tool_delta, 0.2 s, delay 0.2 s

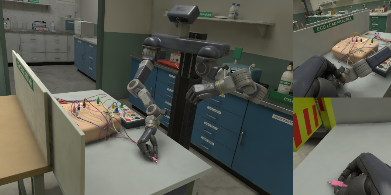R 86 577 867, 42 70 -58, -81 0 -59, 1, tips 16 36 124, 16 59 125, 6 44 68, -10 40 59, -21 40 53. L 240 331 970, -26 85 46, 97 21 16, 11, tips 15 -28 125, 15 -65 126, 7 -43 74, -10 -41 66, -21 -39 60. Base. Camera 590, 3 33 94, 100 -10 0

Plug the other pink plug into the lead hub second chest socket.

R519466461501497498499t500511497i502490496m500500496r499501497l500501498 L500500500500500500501t500499500i500500500m500500500r500500500l499500500 B500500500
